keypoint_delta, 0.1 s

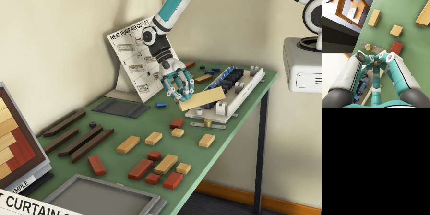R 69 594 1462, 43 79 -45, -40 61 69, 10, tips 0 -12 145, 12 -6 145, 7 11 146, -7 12 146, -12 -5 145. Base. Camera 688, -1 40 92, 100 3 0

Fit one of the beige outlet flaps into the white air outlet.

R470493500469510492481498481t500500500i498502499m499497498r501498499l501502499 B500500500
